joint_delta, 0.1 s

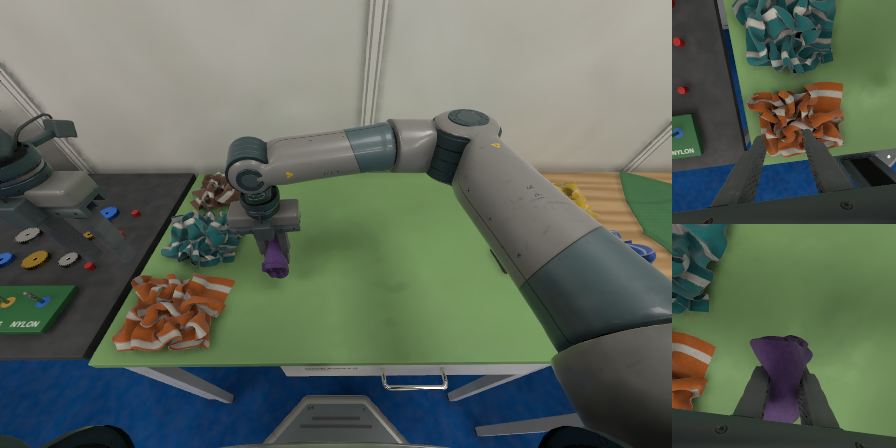R joints 89 -1 -92 101 -92 88 -83, 464 137 877, 0 0 -100, 8 -100 0, 29. L joints 111 80 -93 134 104 -100 55, 390 409 998, 1 1 -100, 1 -100 -1, 50. Torso joints 644. Base. Head 0 48. Camera 133 3 1367, 67 0 -75, 0 -100 0

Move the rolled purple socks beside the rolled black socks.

R500502500502501500500515 L500500500500500500500500 B500500500
